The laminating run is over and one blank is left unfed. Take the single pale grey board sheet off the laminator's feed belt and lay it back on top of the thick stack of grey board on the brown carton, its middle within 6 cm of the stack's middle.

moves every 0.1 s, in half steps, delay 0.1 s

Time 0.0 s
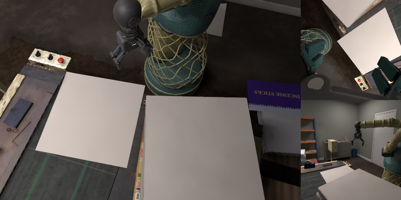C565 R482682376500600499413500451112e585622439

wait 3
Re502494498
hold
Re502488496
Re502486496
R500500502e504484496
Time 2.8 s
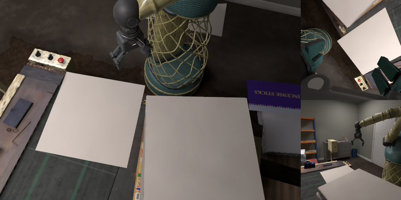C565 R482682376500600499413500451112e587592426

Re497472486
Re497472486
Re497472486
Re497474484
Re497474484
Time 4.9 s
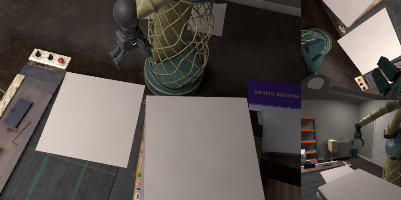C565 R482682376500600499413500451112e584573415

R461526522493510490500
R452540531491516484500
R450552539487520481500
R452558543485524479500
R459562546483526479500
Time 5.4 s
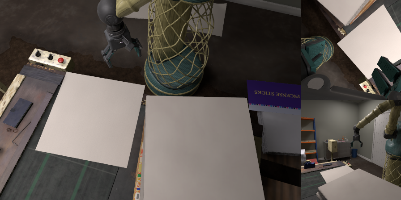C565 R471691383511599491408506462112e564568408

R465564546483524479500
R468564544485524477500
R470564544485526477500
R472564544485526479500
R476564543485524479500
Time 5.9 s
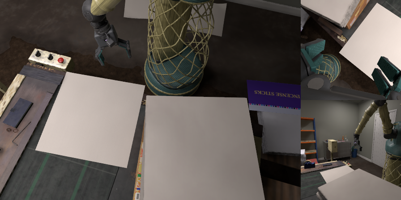C565 R462709395527592472404523483112e524565400

R478562543483524479500
R478562541483526477500
R478562539485526477500
R478564539485524479500
R482562539485524479500
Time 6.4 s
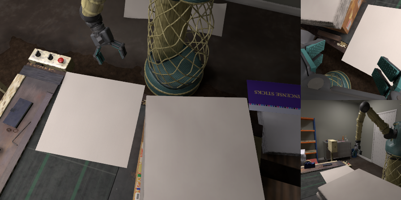C565 R455727407536579451409542500112e480576399

R482560537485526477500
R482558537483526477500
R484558535483524479500e372590543
R484556533485524479500e385592550
R486554531485526477500e399596550
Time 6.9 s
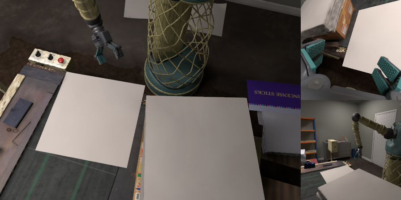C565 R450745417537562431422561512112e442600408

R486554531485526477500
R486552531485524479500
R488550529485524479500
R487548527485526479500
R487548525483526479500
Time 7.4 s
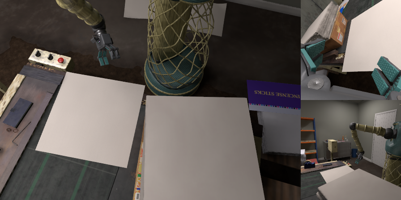C565 R446760424531542415441579518112e418627422

R487546525483526479500
R487544523485526477500
R487542521485524477500
R487540517485524479500
R487538517485526479500
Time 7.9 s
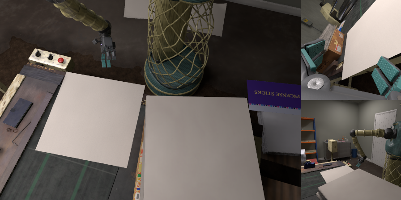C565 R442773431516523404464592516112e407653437

R487536515485526479500
R487534513485526479500
R489532511485524479500
R490528509487522479500
R490522507489520483500e496542534
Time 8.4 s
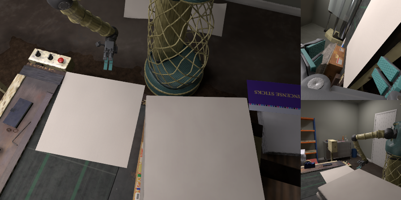C565 R438783434496507400487599507112e403673449

R492514504491516488500e496530530
R494510504494510492500e495520524
R498508502496508492500
hold
hold
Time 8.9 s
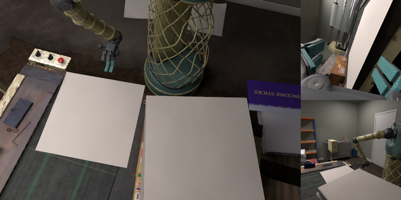C565 R436788435483500401500600500112e402681456

hold
hold
R500500500
R500506498
R500516492
R497530484500500500478
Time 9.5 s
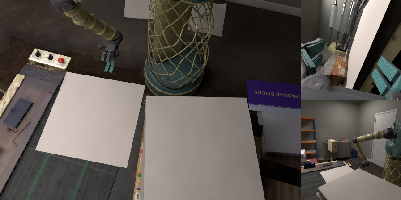C565 R436788435482500402500600500112e403682457

R496542472
R496542464500500500460
R494534462500500500471
R494520462500500500463
R496510468502500500500
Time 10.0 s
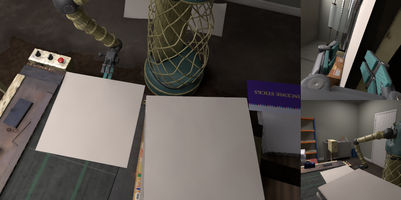C565 R434798427482499402500600499062e404688459

R497506474502500500472
R497502482
R499500490
hold
R500498500
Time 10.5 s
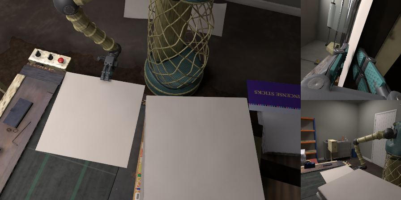C565 R433800421482500402500600500022e404688458

R500498500500500500478
hold
hold
hold
hold
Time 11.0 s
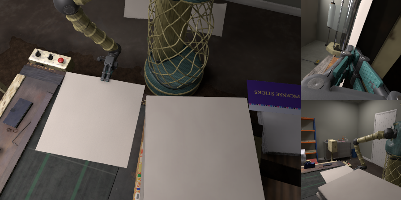C565 R433800420482500402500600500002e404688458

hold
R500484500
R500468496
R500446492
R501426488
R499408480
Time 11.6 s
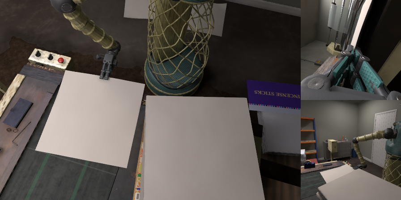C565 R433791419482500402500600500002e403682454

R496398472
R494396466
R496398458
R493400452
R493402446
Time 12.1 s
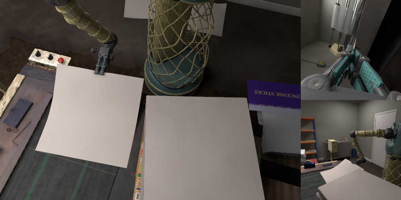C565 R431764410482501402500600501002e407655437

R493406444
R493406442e549398447
R491408440
R491408440
R493410440
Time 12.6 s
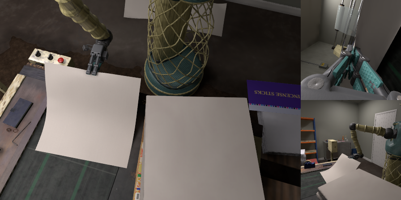C565 R428738394483500402501600500002e421626419

R495410438
R492410436e559400487
R492412434e558404495
R492418434e554412499
R492426436
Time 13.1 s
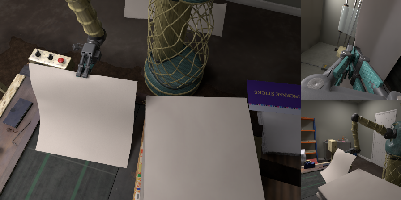C565 R425714376482500402500600500002e438598413

R493438444
R491452454
R494466468
R495480480
R497492490
